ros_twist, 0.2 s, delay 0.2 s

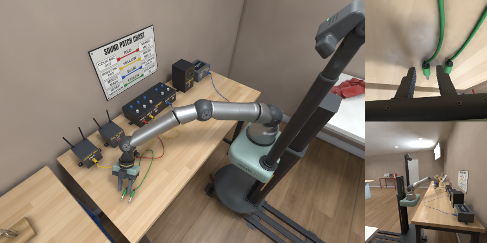R 396 698 22, -26 51 -82, -90 -44 0, 34. Base. Camera -26 799 878, 42 -52 -74, -77 -63 1

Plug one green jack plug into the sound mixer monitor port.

twist: {linear: {x: 0.000, y: 0.000, z: 0.000}, angular: {x: 0.00, y: 0.00, z: 0.00}}
gripper: {position: 0.034}
cmd_vel: {linear: {x: 0.000, y: 0.000}, angular: {z: 0.00}}
